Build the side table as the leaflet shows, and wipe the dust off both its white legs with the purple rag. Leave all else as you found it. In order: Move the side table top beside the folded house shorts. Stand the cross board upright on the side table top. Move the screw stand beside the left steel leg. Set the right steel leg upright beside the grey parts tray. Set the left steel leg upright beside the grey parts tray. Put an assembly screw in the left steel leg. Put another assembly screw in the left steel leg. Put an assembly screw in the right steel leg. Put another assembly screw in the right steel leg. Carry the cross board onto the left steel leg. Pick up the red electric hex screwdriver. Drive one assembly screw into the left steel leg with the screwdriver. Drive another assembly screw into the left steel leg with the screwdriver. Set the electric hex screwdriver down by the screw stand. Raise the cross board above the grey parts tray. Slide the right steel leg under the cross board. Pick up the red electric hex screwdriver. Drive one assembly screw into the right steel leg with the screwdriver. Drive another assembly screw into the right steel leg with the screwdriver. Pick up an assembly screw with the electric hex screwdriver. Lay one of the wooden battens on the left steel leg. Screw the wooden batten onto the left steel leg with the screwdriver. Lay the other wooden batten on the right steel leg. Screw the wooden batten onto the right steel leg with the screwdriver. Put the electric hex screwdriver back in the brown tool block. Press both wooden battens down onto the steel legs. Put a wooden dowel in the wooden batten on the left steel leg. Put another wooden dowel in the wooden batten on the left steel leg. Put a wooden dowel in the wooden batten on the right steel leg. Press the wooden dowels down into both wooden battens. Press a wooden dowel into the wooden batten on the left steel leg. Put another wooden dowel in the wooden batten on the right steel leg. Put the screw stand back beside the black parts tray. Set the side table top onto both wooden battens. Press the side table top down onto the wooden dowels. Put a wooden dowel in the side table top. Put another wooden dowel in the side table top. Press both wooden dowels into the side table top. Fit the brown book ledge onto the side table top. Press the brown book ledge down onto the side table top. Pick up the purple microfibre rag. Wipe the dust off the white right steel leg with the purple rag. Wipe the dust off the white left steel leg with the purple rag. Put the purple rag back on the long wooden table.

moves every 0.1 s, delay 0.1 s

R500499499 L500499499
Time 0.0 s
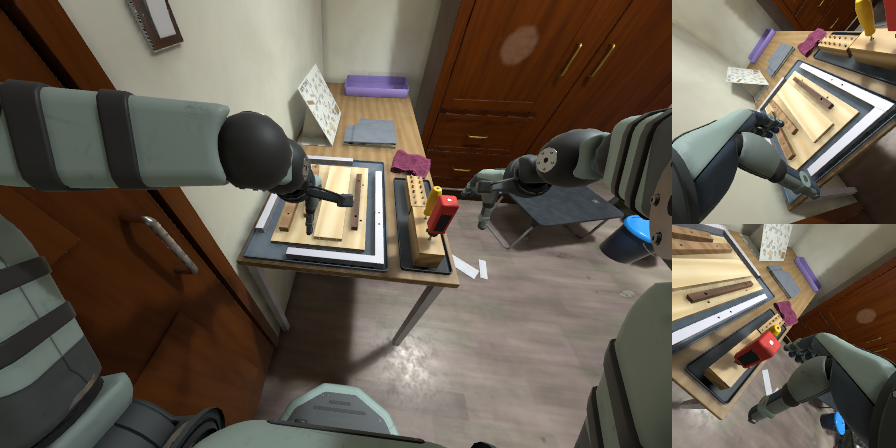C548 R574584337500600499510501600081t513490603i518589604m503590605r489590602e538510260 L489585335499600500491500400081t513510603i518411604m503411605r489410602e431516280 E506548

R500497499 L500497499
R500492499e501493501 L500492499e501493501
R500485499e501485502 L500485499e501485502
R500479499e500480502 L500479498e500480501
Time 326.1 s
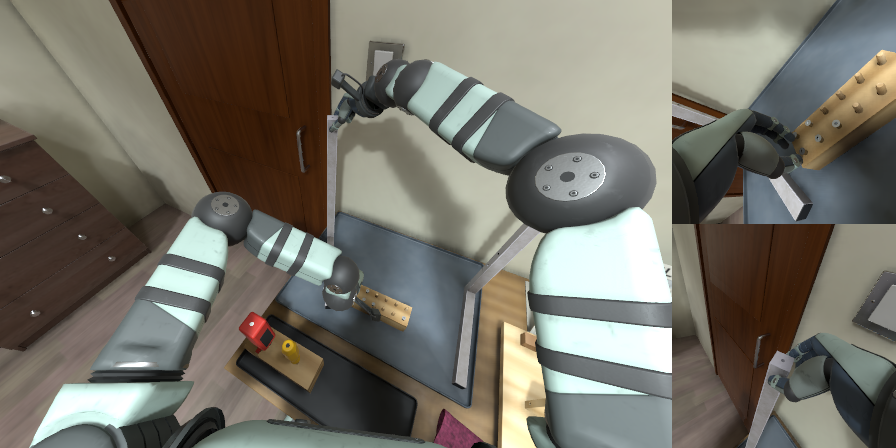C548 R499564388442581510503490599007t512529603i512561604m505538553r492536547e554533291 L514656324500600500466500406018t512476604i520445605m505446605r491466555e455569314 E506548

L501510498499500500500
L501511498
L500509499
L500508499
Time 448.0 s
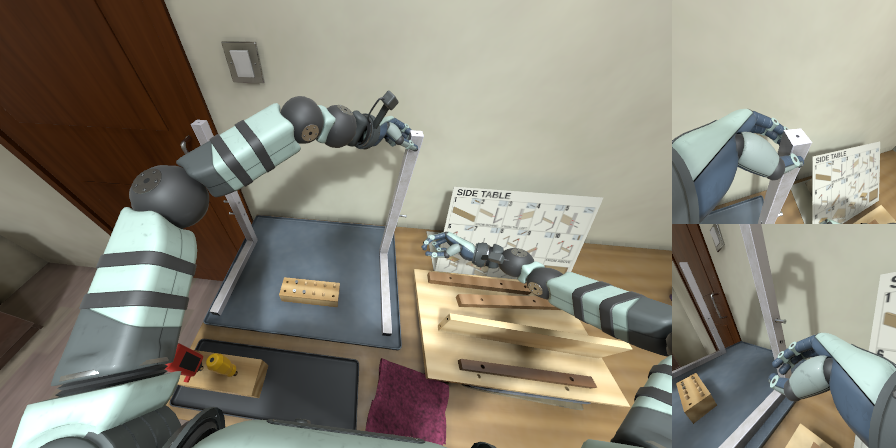C548 R563633342413547488479486597007t513532602i519550604m505551604r492534554e619577265 L544566371587548490488500401019t513478604i519446606m505446605r492464547e441555311 E506548

R439505488507492481500m500502501 L496501499
R437504489507492481500e480481527
R437503489507493481500t500498500m500501500 L498500499500500500500
R437503489507493481500
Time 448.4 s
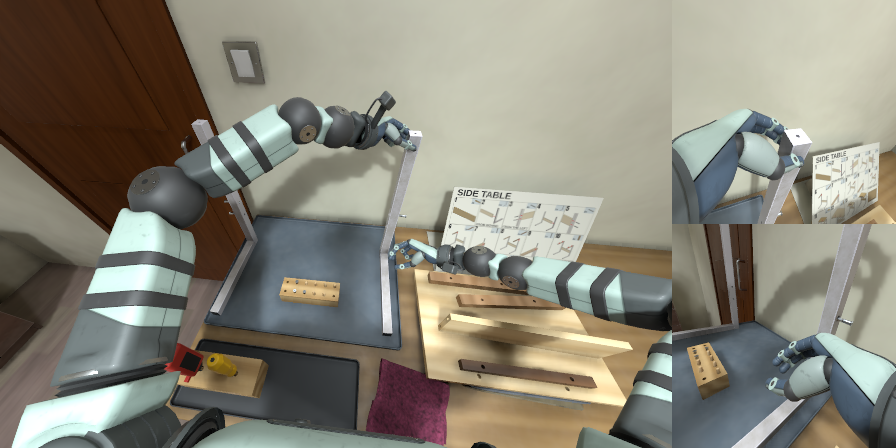C548 R536637336434573485462485591017t512524605i520554605m505554605r492534555e611565277 L544566371588547490488500401019t513478604i520446606m505446605r492464547e441555311 E506548

R436504489507492482500
R435504490507492482500
R436503491507492482500
R435501492508492482500e430481530
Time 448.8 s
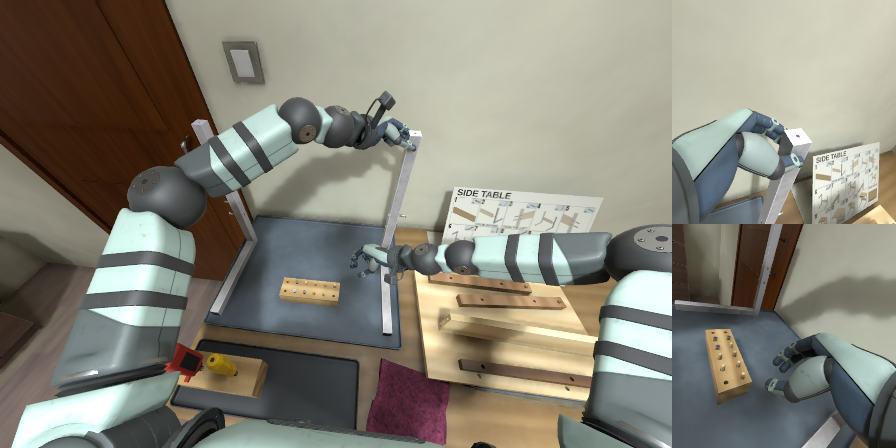C548 R513639332455588486449488585018t512524604i520554605m505555605r492534555e595557289 L544566371587547490488500401019t513478604i520446606m505446605r492464547e441555311 E506548

R435501493508491482500e422484523
R436501494508491482500e417486514
R438502494508492483500e418491505
R449507494507493486500
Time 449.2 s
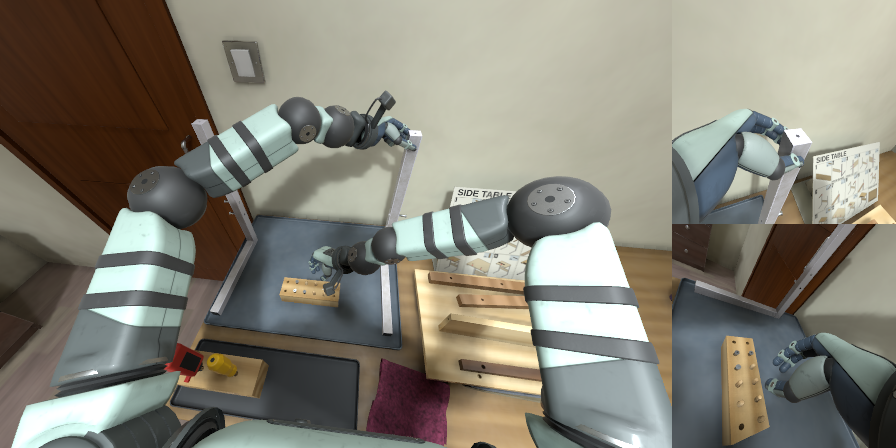C548 R486641330483598493436494576018t512524604i520554605m505555605r492534555e563549299 L544566371587547489488500401019t513478604i520446606m505446605r492464547e441555311 E506548

R463512495505494490500
R480511497503497494500
R494507498501499498500
R500503499
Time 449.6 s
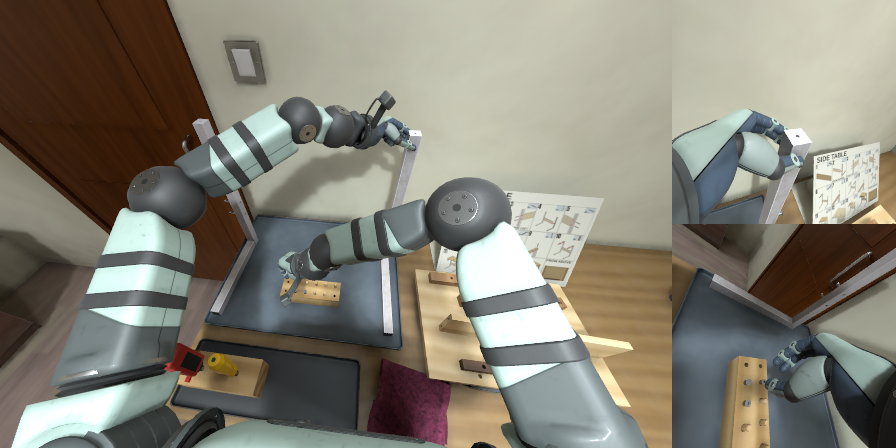C548 R470646328500600500429500570018t512524604i520554605m505555605r492534555e540551298 L544566371588547490488500401019t513478604i520446606m505446605r492464547e442555311 E506548

hold
R501500499
hold
hold
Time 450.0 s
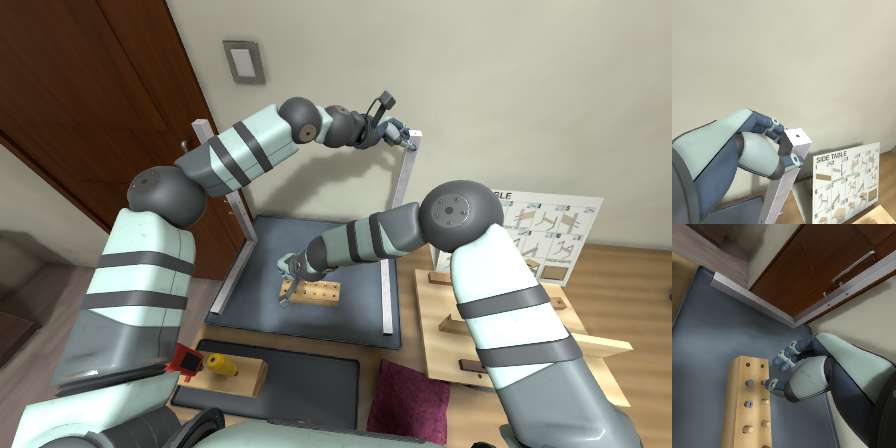C548 R470646328499600500429499570018t512524604i520554605m505555605r492534555e539551299 L544566371588547490488500401019t513478604i520446606m505446605r492464547e442555311 E506548

hold
hold
R503499499
hold
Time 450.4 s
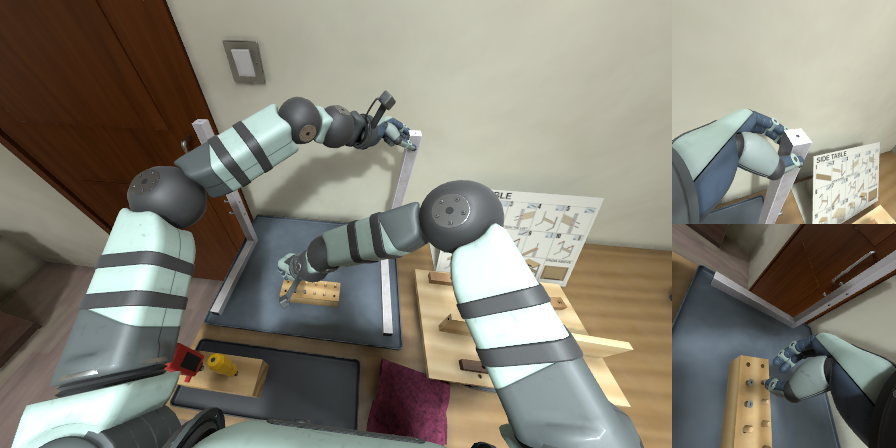C548 R470646328499600500429499570018t512524604i520554605m505555605r492534555e539551299 L544566371588547490488500401019t513478604i520446606m505446605r492464547e442555311 E506548

hold
hold
R500508498
R499516497
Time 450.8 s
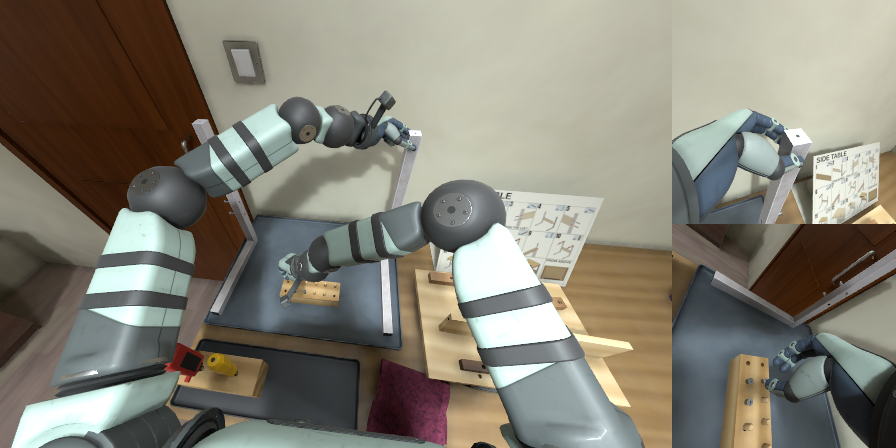C548 R470646328499600500429499570018t512524604i520554605m505555605r492534555e539552299 L544566371588547490488500401019t513478604i520446606m505446605r492464547e442555311 E506548

R498519496
R498517496
R500511497
hold
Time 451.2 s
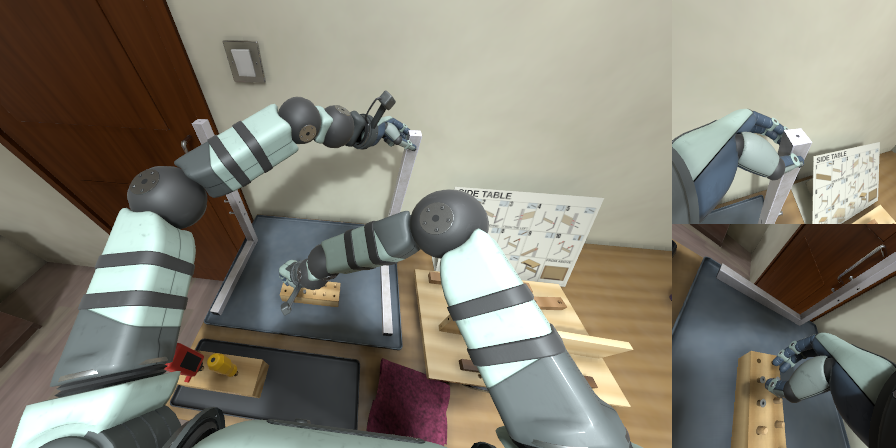C548 R470654327499600500429500570018t512524604i520554605m505555605r492534555e537557300 L544566371588547490488500401019t513478604i520446606m505446605r492464547e442555311 E506548

hold
hold
R500499499
hold
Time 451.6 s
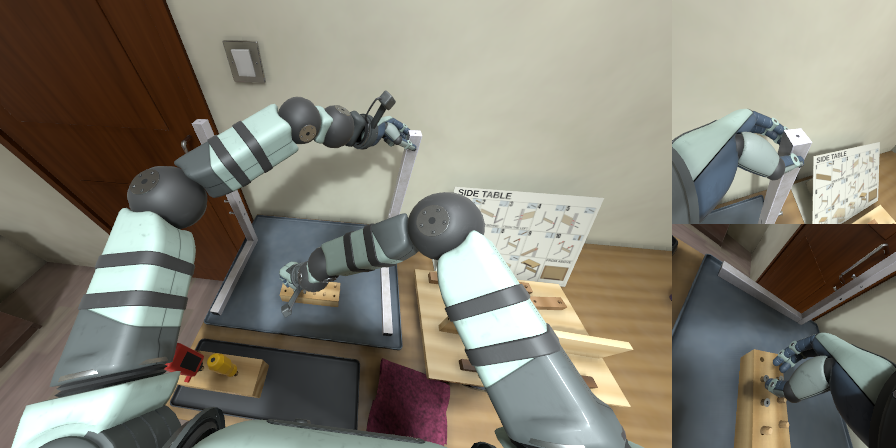C548 R470655327499600500429499570018t512524604i520554605m505555605r492534555e537557300 L544566371588547490488500401019t513478604i520446606m505446605r492464547e442555311 E506548

hold
hold
R502505498e503508503
R503511498500500499500e506515505
R503511499e503514504
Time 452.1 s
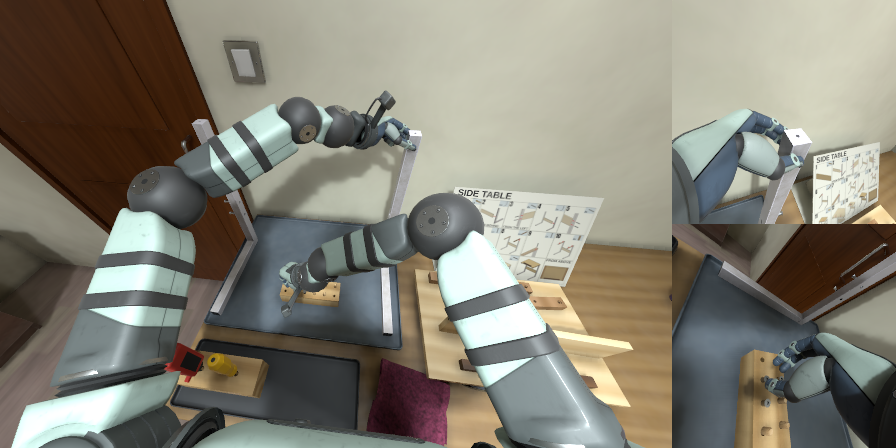C548 R470656327499600500429500570018t512524604i520554605m505555605r492534555e538558300 L544566371588547490488500401019t513478604i520446606m505446605r492464547e442555311 E506548

R502509499e503512503
R501508499e503512503
R501508500e500510502
hold
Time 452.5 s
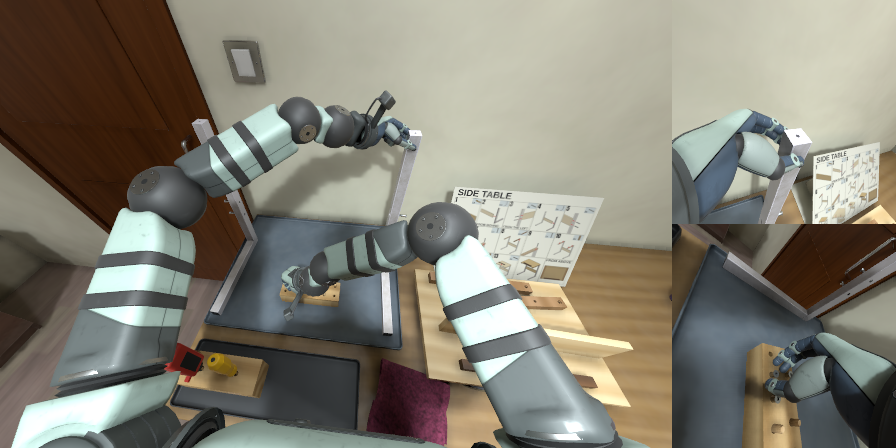C548 R470661327500600500429500570018t512524604i520554605m505555605r492534555e539564302 L544566371588547490488500401019t513478604i520446606m505446605r492464547e442555311 E506548

hold
hold
hold
hold
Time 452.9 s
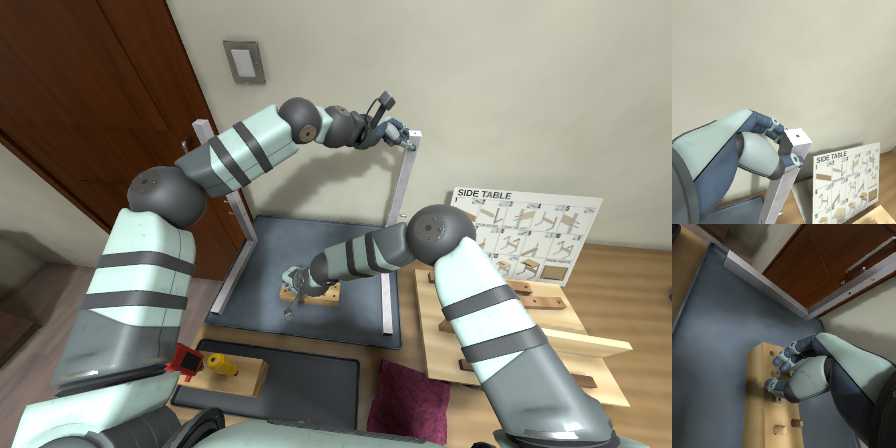C548 R470661327500600500429500570018t512524604i520554605m505555605r492534555e539564302 L544566371588547490488500401019t513478604i520446606m505446605r492464547e442555311 E506548

R501501498t500501500i499499500m500499500
R501500498t500505500i500495500m500495500
hold
Ri500494500m500495500
